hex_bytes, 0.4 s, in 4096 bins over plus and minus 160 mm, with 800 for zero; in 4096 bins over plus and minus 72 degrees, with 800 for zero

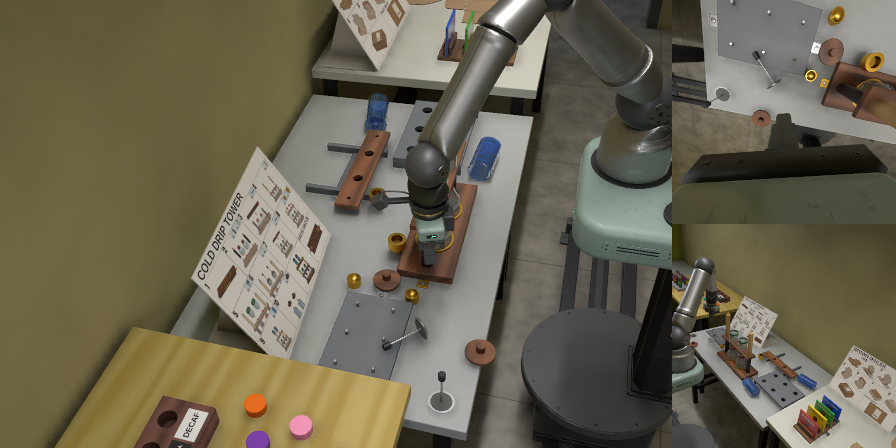R 95 1010 1001, 2 100 0, 0 0 100, 0. Camera 1217, -6 67 74, 100 8 0

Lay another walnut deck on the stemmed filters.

B5D5E8ACD7EF7C8678C82
